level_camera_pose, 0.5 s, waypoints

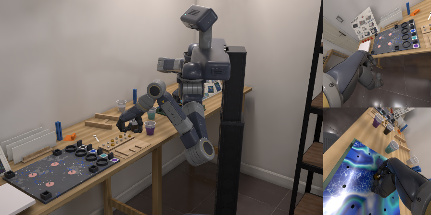R 125 895 2318, 0 100 0, -75 0 -67, 9, tips 17 29 106, 18 63 107, 7 43 71, -10 40 63, -21 39 56. L -130 660 1388, 0 100 0, 99 0 -12, 15, tips 17 -26 107, 17 -68 108, 6 -44 74, -10 -40 66, -21 -39 60. Base. Camera 934, 0 36 93, 100 0 0
R531724829500600500425500433009t500500500i500500500m500500500r500500500l500500500 L468665597500600500599500488015t500500500i500500500m500500500r500500500l500500500 B500500500

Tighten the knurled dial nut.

R532724830500600500407500537000t500507498i501491497m500500495r500501495l500501497 Lm500500499
